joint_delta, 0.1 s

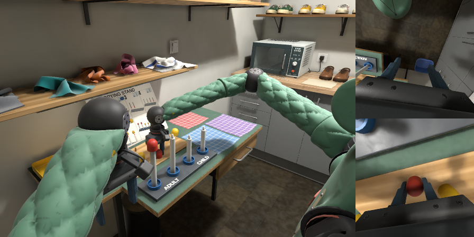R joints 107 25 -112 93 -75 74 -117, 817 -26 21, 0 0 -100, 0 100 0, 38. L joints 118 83 -84 133 -64 111 -125, 461 418 263, 0 0 -100, 0 100 0, 71. Torso joints 476. Base. Camera 114 603 645, 61 -67 -42, -74 -67 0

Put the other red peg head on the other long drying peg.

R503501502500502503500462 B500500500
